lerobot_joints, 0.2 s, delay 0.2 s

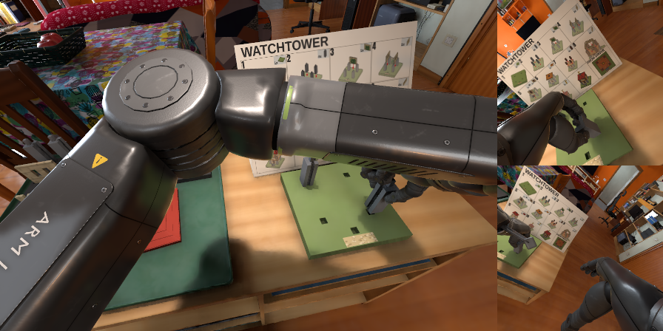R joints 147 81 -74 100 -79 104 -169, 429 -432 306, 0 0 -100, 98 22 0, 96, tips 15 -12 123, 21 106 124, 4 106 125, -13 107 122, -28 104 102. L joints 125 -15 -91 81 70 -102 111, 501 -171 103, 2 -1 -100, -95 -31 -1, 19, tips 15 -29 124, 23 -63 125, 6 -63 125, -10 -38 58, -22 -42 51. Torso joints 88. Base. Camera 250 13 421, 65 16 -74, 17 -98 -6
{"right_j1.pos": 146.7, "right_j2.pos": 81.0, "right_j3.pos": -74.0, "right_j4.pos": 100.0, "right_j5.pos": -79.5, "right_j6.pos": 104.2, "right_j7.pos": -168.9, "right_grip.pos": 100, "right_thumb_x.pos": 15.0, "right_thumb_y.pos": -12.1, "right_thumb_z.pos": 123.1, "right_index_x.pos": 21.1, "right_index_y.pos": 105.6, "right_index_z.pos": 124.2, "right_middle_x.pos": 4.0, "right_middle_y.pos": 106.3, "right_middle_z.pos": 125.3, "right_ring_x.pos": -12.5, "right_ring_y.pos": 106.7, "right_ring_z.pos": 121.6, "right_little_x.pos": -28.1, "right_little_y.pos": 104.4, "right_little_z.pos": 102.2, "left_j1.pos": 125.0, "left_j2.pos": -14.9, "left_j3.pos": -90.6, "left_j4.pos": 81.3, "left_j5.pos": 70.5, "left_j6.pos": -101.6, "left_j7.pos": 111.4, "left_grip.pos": 20, "left_thumb_x.pos": 14.6, "left_thumb_y.pos": -29.1, "left_thumb_z.pos": 123.9, "left_index_x.pos": 23.0, "left_index_y.pos": -62.9, "left_index_z.pos": 125.4, "left_middle_x.pos": 6.2, "left_middle_y.pos": -62.8, "left_middle_z.pos": 125.4, "left_ring_x.pos": -10.1, "left_ring_y.pos": -37.9, "left_ring_z.pos": 58.3, "left_little_x.pos": -21.8, "left_little_y.pos": -41.6, "left_little_z.pos": 51.1, "t1.pos": 87.9, "forward.pos": 0.0, "left.pos": 0.0, "turn_left.pos": 0.0}

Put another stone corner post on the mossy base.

{"right_j1.pos": 146.7, "right_j2.pos": 81.0, "right_j3.pos": -74.0, "right_j4.pos": 100.0, "right_j5.pos": -79.5, "right_j6.pos": 104.2, "right_j7.pos": -168.9, "right_grip.pos": 100, "right_thumb_x.pos": 14.9, "right_thumb_y.pos": -12.0, "right_thumb_z.pos": 123.1, "right_index_x.pos": 21.1, "right_index_y.pos": 105.6, "right_index_z.pos": 124.3, "right_middle_x.pos": 3.9, "right_middle_y.pos": 106.3, "right_middle_z.pos": 125.3, "right_ring_x.pos": -12.6, "right_ring_y.pos": 106.7, "right_ring_z.pos": 121.6, "right_little_x.pos": -28.2, "right_little_y.pos": 104.3, "right_little_z.pos": 102.2, "left_j1.pos": 123.9, "left_j2.pos": -15.0, "left_j3.pos": -91.5, "left_j4.pos": 81.8, "left_j5.pos": 69.6, "left_j6.pos": -101.1, "left_j7.pos": 112.2, "left_grip.pos": 4, "left_thumb_x.pos": 16.1, "left_thumb_y.pos": -46.8, "left_thumb_z.pos": 118.1, "left_index_x.pos": 22.3, "left_index_y.pos": -53.2, "left_index_z.pos": 122.6, "left_middle_x.pos": 5.4, "left_middle_y.pos": -54.8, "left_middle_z.pos": 121.5, "left_ring_x.pos": -10.3, "left_ring_y.pos": -38.5, "left_ring_z.pos": 58.0, "left_little_x.pos": -21.2, "left_little_y.pos": -40.9, "left_little_z.pos": 51.9, "t1.pos": 88.0, "forward.pos": -0.2, "left.pos": 0.0, "turn_left.pos": 0.0}
